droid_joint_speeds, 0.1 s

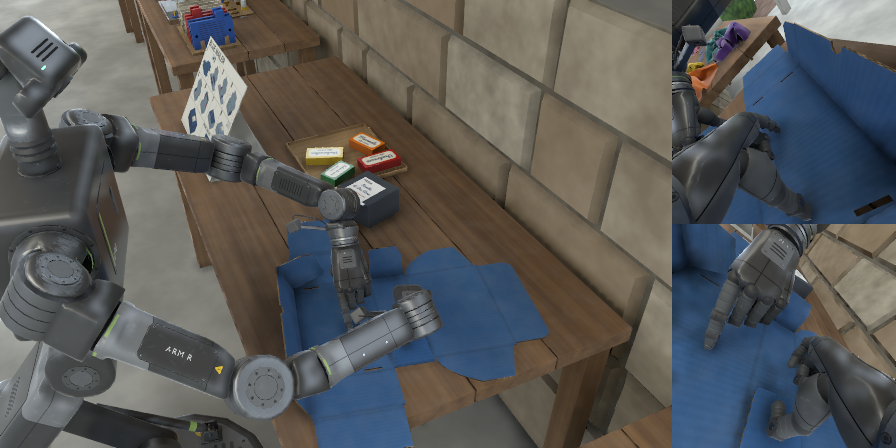R joints 55 17 -47 52 88 -63 -66, 583 -60 18, 4 20 -98, 22 95 20, 31, tips 16 15 107, 16 78 108, 6 44 74, -10 40 66, -22 39 60. L joints 60 24 -72 76 90 -62 -54, 480 26 12, 0 0 -100, 6 100 0, 74, tips 16 13 123, 16 -107 122, 6 -44 74, -10 -40 66, -21 -39 60. Torso joints 295. Base. Camera 322 -920 973, 13 78 -61, 98 -20 -6

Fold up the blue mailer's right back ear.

[0.00, -0.04, 0.01, -0.10, 0.01, 0.01, -0.07, 0.68, 0.000, 0.000, 0.000, 0.000, 0.000, 0.000, 0.000, 0.000, 0.000, 0.000, 0.000, 0.000, 0.000, 0.000, 0.000, 0.00, 0.00, 0.00, -0.01, 0.00, 0.00, -0.01, 0.40, 0.000, 0.000, 0.000, -0.009, 0.024, 0.017, 0.000, 0.000, 0.000, 0.000, 0.000, 0.000, 0.000, 0.000, 0.000, 0.000, 0.000, 0.000, 0.00]
